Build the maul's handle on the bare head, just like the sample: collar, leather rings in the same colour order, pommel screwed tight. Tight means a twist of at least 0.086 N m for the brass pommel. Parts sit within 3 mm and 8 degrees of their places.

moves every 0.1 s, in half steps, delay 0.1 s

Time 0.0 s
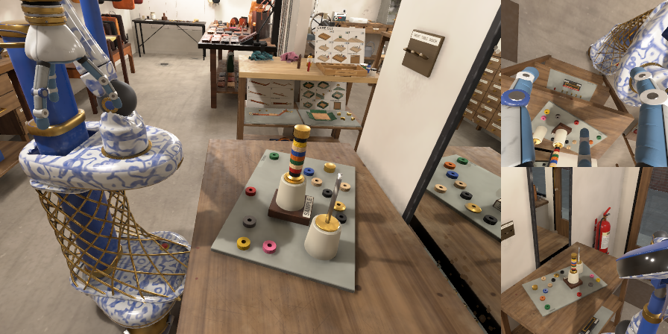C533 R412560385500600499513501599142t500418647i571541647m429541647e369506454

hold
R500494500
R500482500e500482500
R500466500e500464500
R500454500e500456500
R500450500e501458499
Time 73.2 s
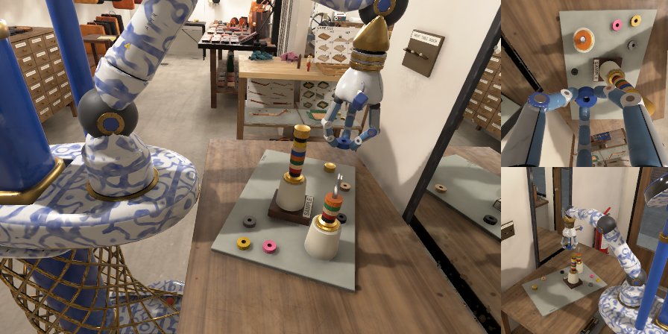C533 R551567373500600500434500575027t500481646i521512647m482511646e474494400

R479486427e498494474
R488494448
R496498474
R499500490
hold
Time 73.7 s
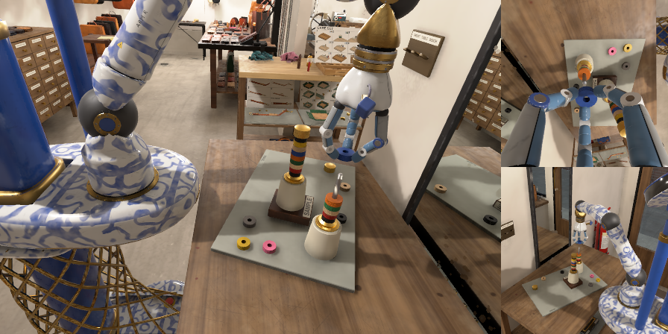C533 R548565361500600500434500575027t500481646i521512647m482511646e475493396

hold
hold
R503520500
R506540500
R503546500
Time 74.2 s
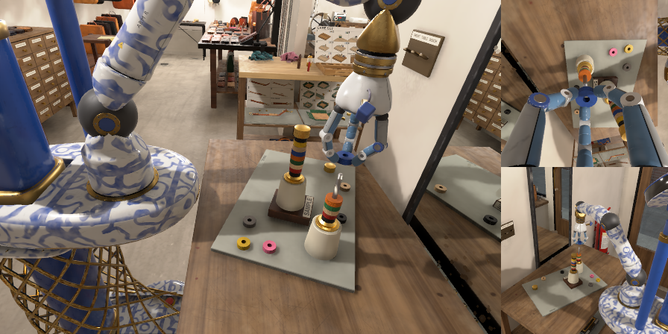C533 R548570361500600500434500575027t500481646i521512647m482511646e476494396

R501542501
R499538501
R500536500
R500544500
R500552500e515512508
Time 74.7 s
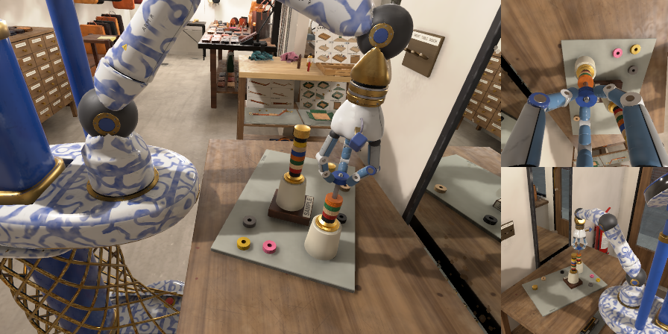C533 R548583361500600500434500575027t500481646i521512647m482511646e479496396

R500548500e515514508
R500536500e511510503
R499520499
hold
R500500500
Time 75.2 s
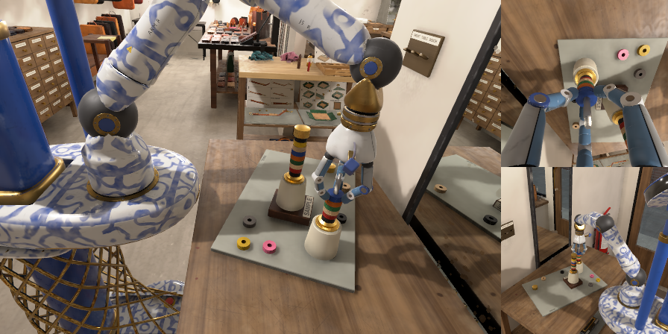C533 R548590361500600500434500575027t500481646i521512647m482511646e481498397

hold
Rt500509496i486492494m513491493
Rt500503499i495497498m504497498
Rt500499500i501500500m500501500
Rt500499500i501501500m499501500
Rt500499500i502501500m499501500
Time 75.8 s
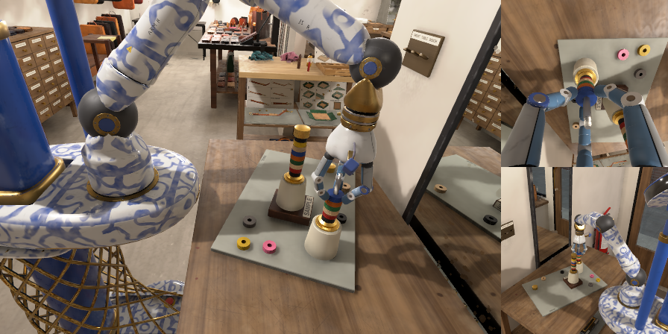C533 R549590361500600500434500575031t500479647i523513647m480512647e481498397

Rt500498500i502501500m498501500
Rt500494500i504502500m495503500
Rt500493500
Ri501501500
Rm498500500
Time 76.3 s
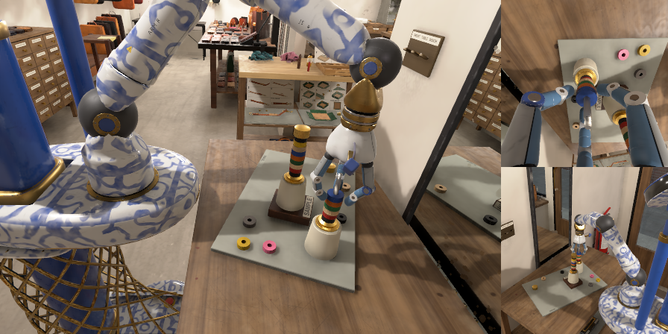C533 R549590361500600500434500575042t500472647i526515647m476515647e481498397

R500496500t500498500i500500499m498500500
R503476506t500497500m498501500
R508458515t500498500i501501500
R523472546
R540500577
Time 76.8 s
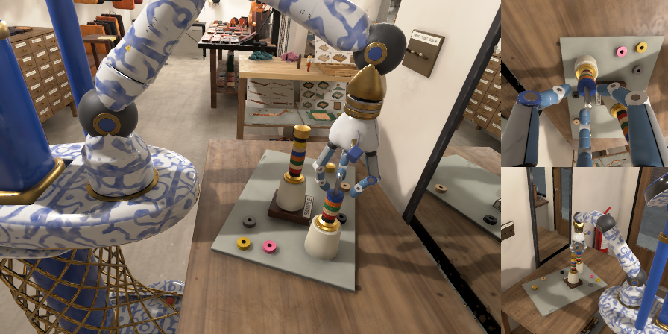C533 R552584368500600500434500575046t500469647i527516647m473516647e480498399

R549524593e525528539
R549536596e530536543
R549542596e532540541
R549546593e534544537
R547552590e534548534
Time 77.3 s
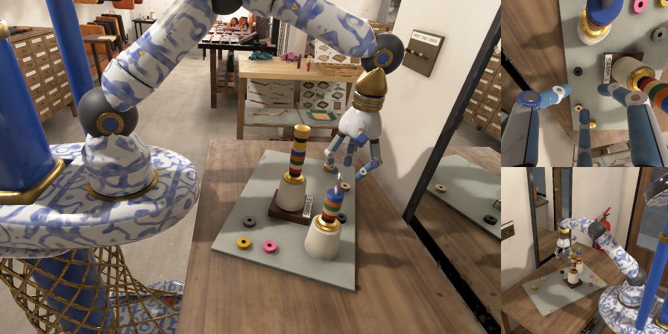C533 R565595394499600499434500575046t500469647i527516647m473516647e488508410

R545556589e534554534
R547558587e534560531
R544562584e535566530
R539566573
R534566561
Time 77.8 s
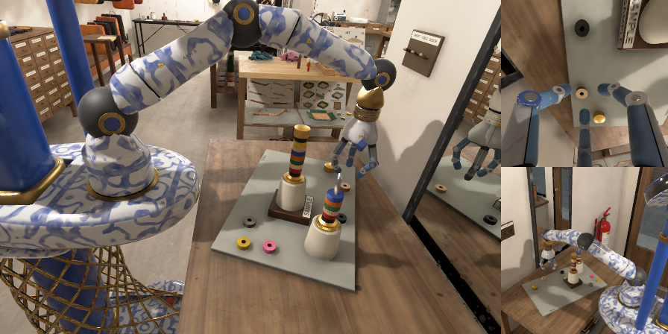C533 R577612416499600499434500575046t500469647i527516647m473516647e498525418

R522558539
R512546519
R504524507
R501508501
hold
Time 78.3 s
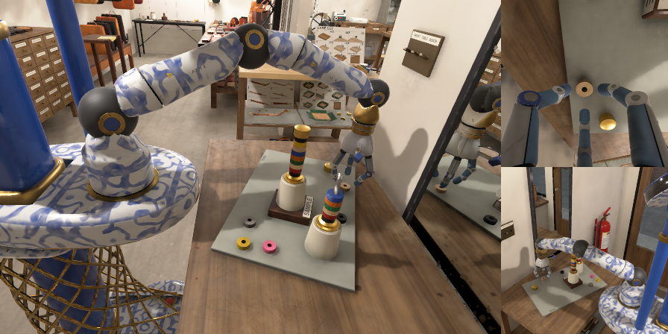C533 R579620421500600500434500575046t500469647i527516647m473516647e501533419

hold
hold
R500516500
R501534499
R501536499
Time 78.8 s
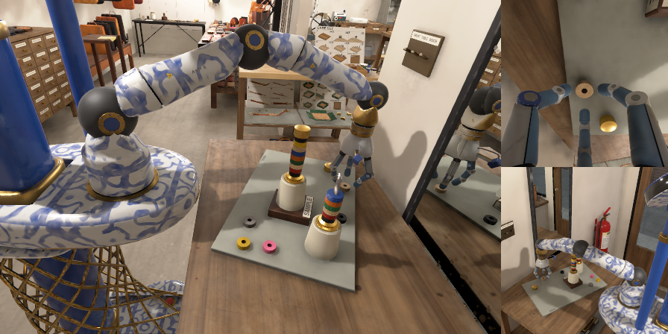C533 R579623421500600500434500575046t500469647i527516647m473516647e502535419

R500528500t500503500i497498500m503498500
R500514500t500505500i495497500m505497500
Rt500505500
Rt500505500i495497500m505497500
Rt500505500i495497500m505497500
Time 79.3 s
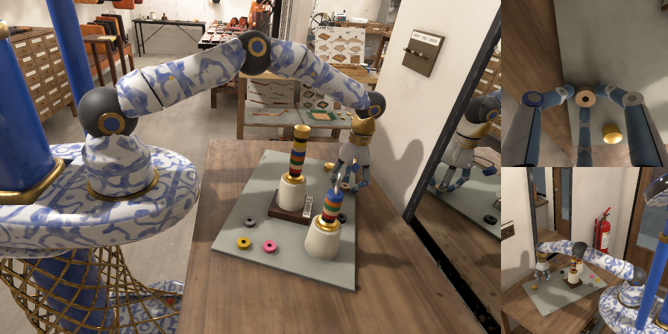C533 R579627421500600500434500575033t500475647i521513647m479513647e502537419

Rt500505500i495497500m505497500
Rt500505500i495497500m505497500
Rt500503498i495497497m505497497
Rt500508496i489493494m511493494
Rt500513494i483490490m517490490
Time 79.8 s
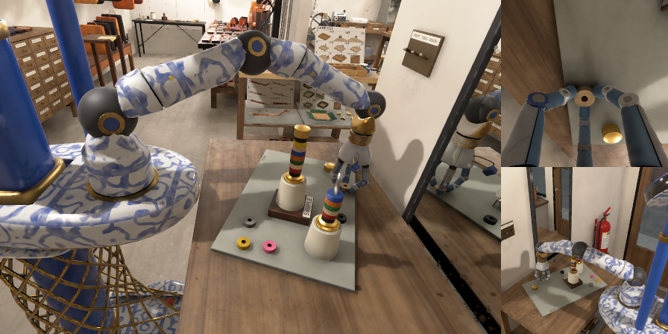C533 R579627421500600500434500575028t500478647i519511647m481511647e502537419

R499498499t500513494
R499480499
R499458499
R493432490e485462498
R487412477e479450495
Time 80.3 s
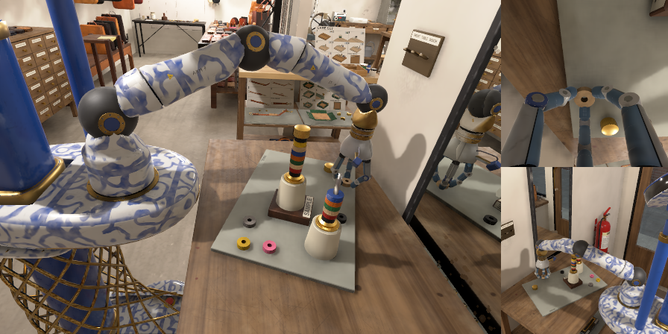C533 R579619420500600500434500575026t500478646i519510646m482511646e501532419

R481402461e472436487
R471404448e468432480
R465408435e466432474
R461414427e463436471
R459420422e463440468
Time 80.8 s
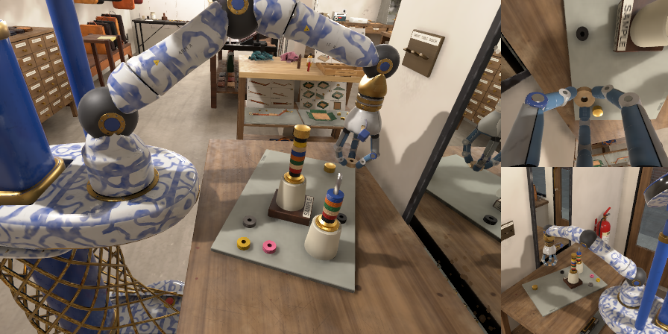C533 R570592403501600500434500575026t500478646i519510646m482511646e491513414

R456426416e463446466
R456430413e465452464
R453434413e465454464
R452438408e466460463
R452444408e469466463
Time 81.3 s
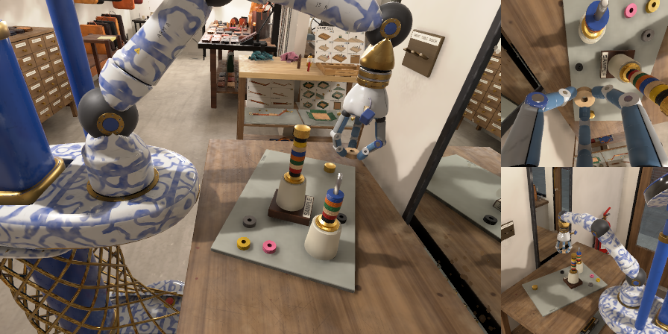C533 R558574379501600500434500575026t500478646i519510646m482511646e481499404

R453452410e472472466
R456460419e476478468
R466470433e483484475
R477482454e491490484
R487492477i483492492m515490492e496496493
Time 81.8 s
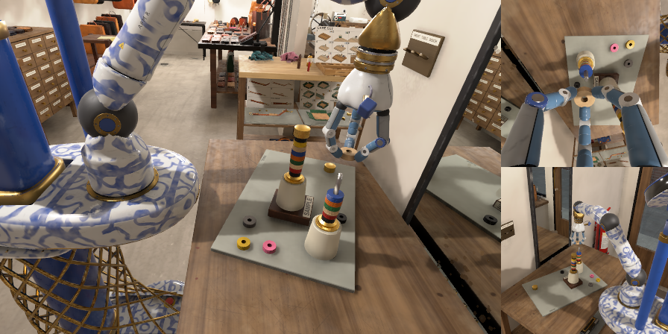C533 R548566362500600500434500575026t500478646i519510646m482511646e475494396

hold
hold
R501500499
hold
hold
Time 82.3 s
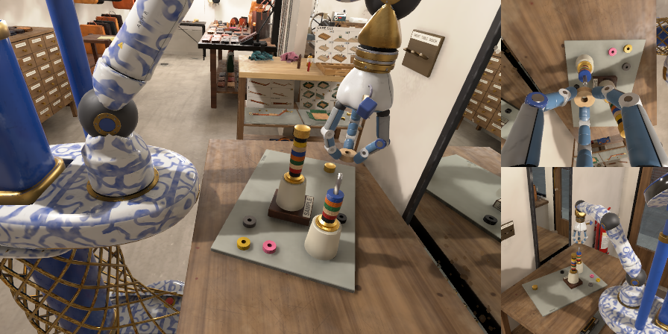C533 R548566361500600500434500575026t500478646i518511646m482510646e475494396

hold
R499518501
R497538503
R497544503
R499540501
R500536500
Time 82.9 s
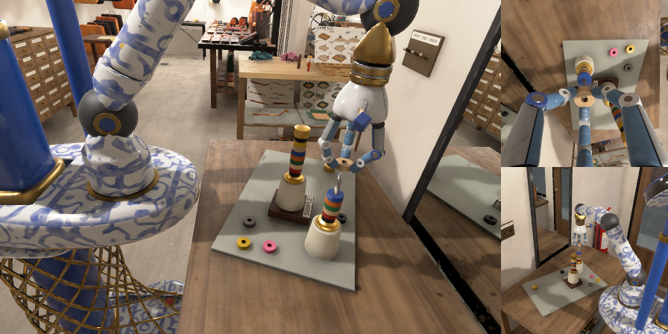C533 R548573361500600500434500575026t500478646i518511646m482510646e476494396

R500532500
R500536500
R500540500
R500538500
R500532500e511508506
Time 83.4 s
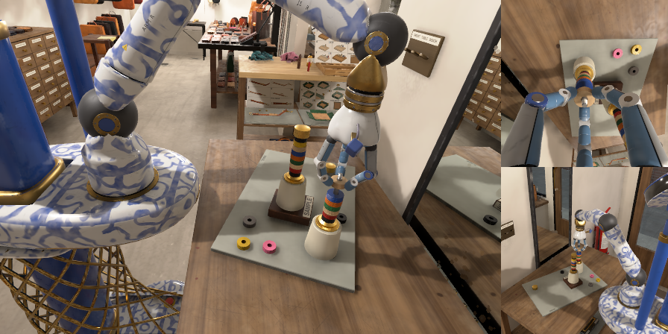C533 R548583361500600500434500575026t500479646i518511646m482510646e479496397

R500518500e508506506
Re501502501
hold
hold
Rt500509496i488493494m512493494
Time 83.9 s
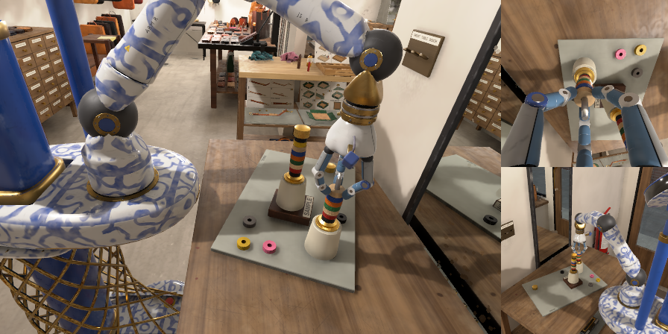C533 R548587361500600500434500575027t500478646i519511646m482511646e480497397

Rt500503499i496498498m504497498
Rt500499500i501500500m499500500
Rt500499500i501501500m499501500
Rt500498500i501501500m499501500
Rt500498500i502501500m498501500
Rt500495500i505503500m495503500
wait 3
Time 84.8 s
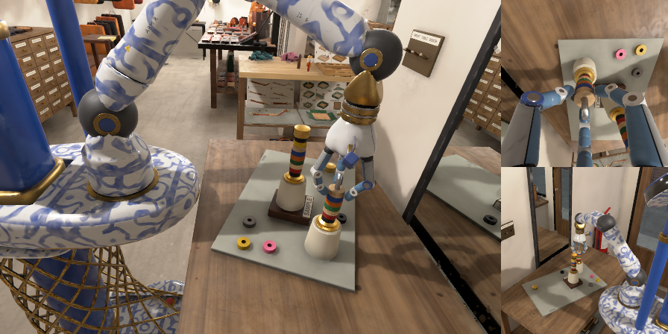C533 R548587361500600500434500575041t500472646i525515647m475514647e480497397

R499496499t500499500
R494478497501502499500
R486462494501504499500
R455480486500508500500
R425514479499512501500e455470498
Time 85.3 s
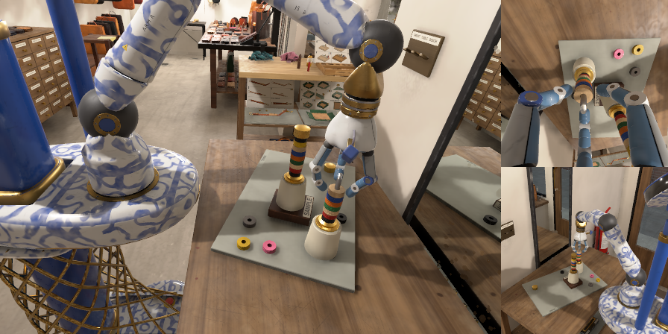C533 R543582360501600500437500578042t500471646i525515647m475515647e475494396

R409540480501516501500e453472499
R409554488501518501500
R411564497499520501500
R413568503499520501500
R419574509500520503500
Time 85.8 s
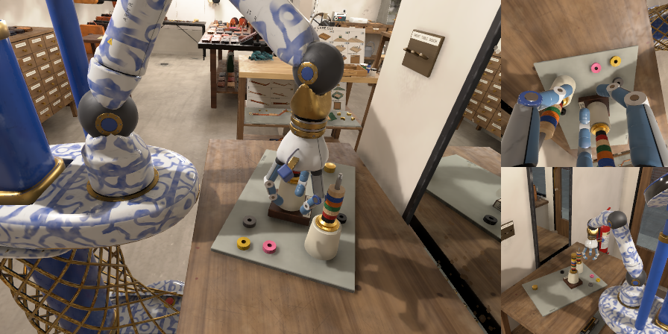C533 R521595357501600500449500586042t500471646i525515647m475515647e464487395

R426576513500518503500
R437576517500516500500e511506506
R448572517500512500500e521510500
R468558513499508501500e523510487
R484542506e521508481
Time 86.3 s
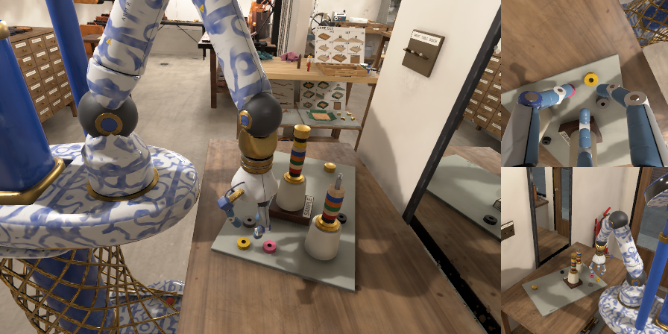C533 R504616361500600501462499593043t500471646i525515647m475515647e467489394

R494524503500502500500e512504484
Re503502489
hold
hold
hold
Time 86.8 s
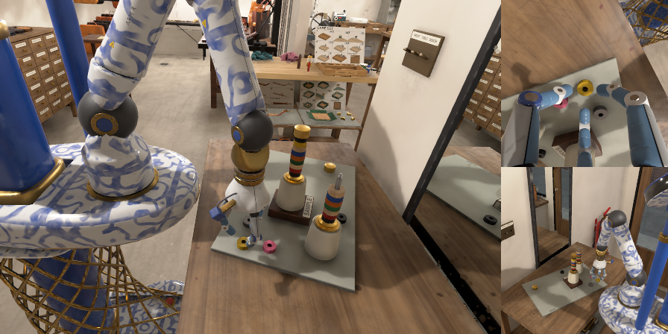C533 R503620361500600500464500593043t500471646i525515647m475515647e469490391

R499518499
R497534500e524512479
R500536500e521512473
R499526499e518510478
R499514501
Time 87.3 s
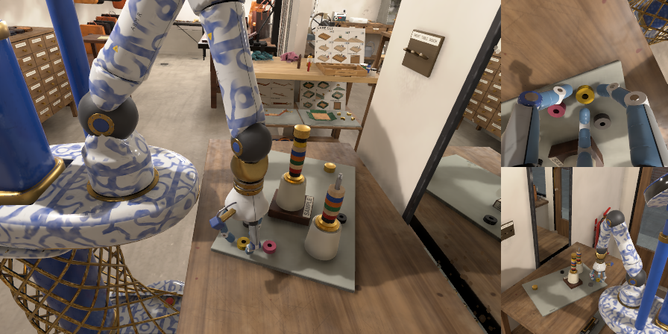C533 R503627361500600500464500593043t500471646i525515647m475515647e474492387

hold
hold
Rt500502500i498499500m502499500
Rt500504500i496498500m504497500
Rt500504500
Rt500504500i496497500m504497500
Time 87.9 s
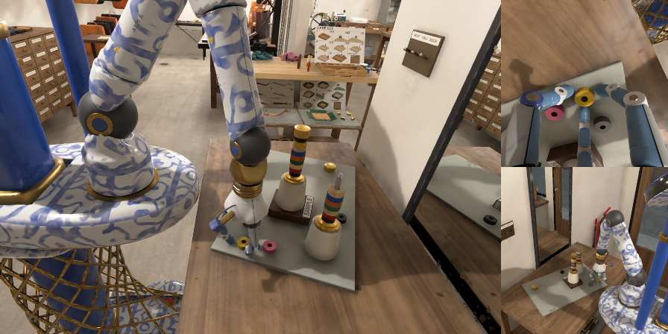C533 R503627361500600500464500593035t500474646i522513647m478512647e474493387

Rt500504500i496497500m504498500
Rt500504500i496497500m504498500
Rt500504500i495497500m505498500
Rt500502500i495497500m505498500
Rt500502499i495498498m504498498
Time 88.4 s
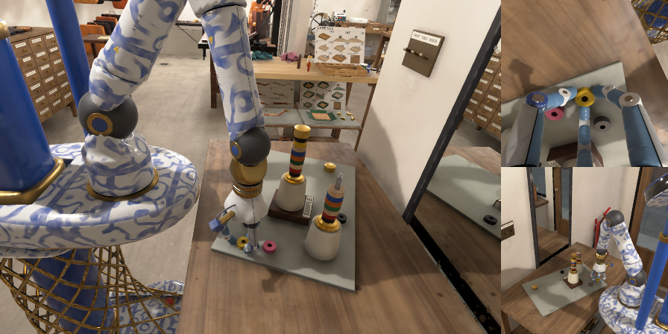C533 R502627361500600500464500593028t500478647i520511648m482511647e474492387

Rt500507497i489494495m510494495
Rt500512495i483491491m515491491
Rt500513494i483491491m516491491
R500498500i484491491
R500482500
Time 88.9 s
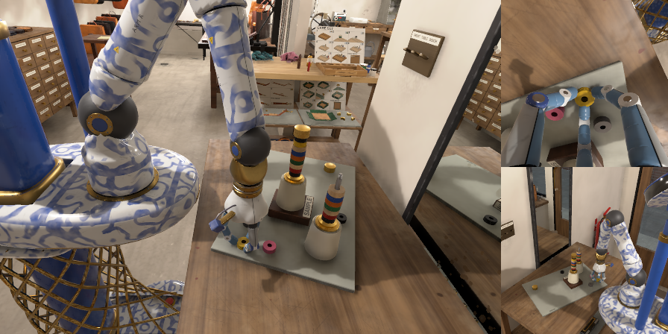C533 R503627361500600500464500593024t500479646i518510646m483510646e474492387

R501460499500498500500e460478501
R507434499500494500500
R516414499500490500500
R530402500500486500500
R541398501500484500500
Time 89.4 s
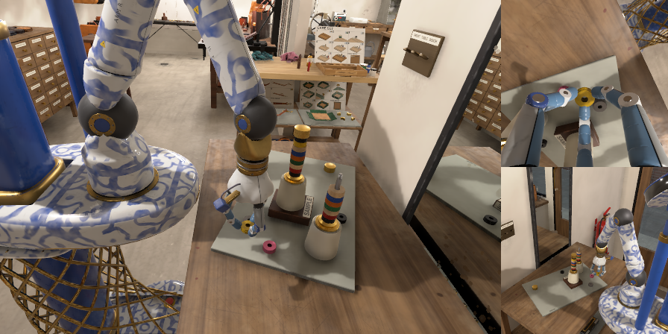C533 R507606361501600500456500590024t500480646i518510646m483510646e458485388

R552400498500484503500
R561402499500484503500
R568408500500482500500
R574412501500482500500
R582416501500482500500
